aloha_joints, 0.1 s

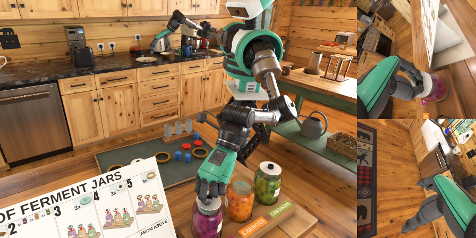R joints 93 64 -72 121 -110 89 -121, 433 -215 1273, -1 0 -100, 100 -7 0, 96, tips 15 -12 123, 21 106 124, 4 106 125, -13 107 122, -28 104 102. L joints -11 54 50 76 38 -74 4, 276 769 1094, -5 2 -100, -67 -74 1, 10, tips 15 -33 125, 24 -58 125, 6 -59 125, -10 -43 56, -22 -42 51. Torso joints 420. Base. Camera 371 1212 1547, -3 -89 -46, -100 3 1
[-0.185, 0.950, 0.874, 1.320, 0.663, -1.297, 0.074, 0.10, 0.015, -0.033, 0.125, 0.024, -0.058, 0.125, 0.006, -0.059, 0.125, -0.010, -0.043, 0.056, -0.022, -0.042, 0.051, 1.625, 1.118, -1.263, 2.117, -1.919, 1.553, -2.117, 1.00, 0.015, -0.012, 0.123, 0.021, 0.106, 0.124, 0.004, 0.106, 0.125, -0.013, 0.107, 0.122, -0.028, 0.104, 0.102, 0.420, 0.000, 0.000, 0.000]

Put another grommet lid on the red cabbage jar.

[-0.186, 0.949, 0.872, 1.319, 0.664, -1.293, 0.075, 0.00, 0.015, -0.035, 0.124, 0.024, -0.056, 0.125, 0.006, -0.056, 0.125, -0.010, -0.044, 0.055, -0.022, -0.042, 0.051, 1.625, 1.118, -1.263, 2.116, -1.919, 1.553, -2.116, 1.00, 0.015, -0.012, 0.123, 0.021, 0.106, 0.124, 0.004, 0.106, 0.125, -0.013, 0.107, 0.122, -0.028, 0.104, 0.102, 0.420, 0.000, 0.000, 0.000]
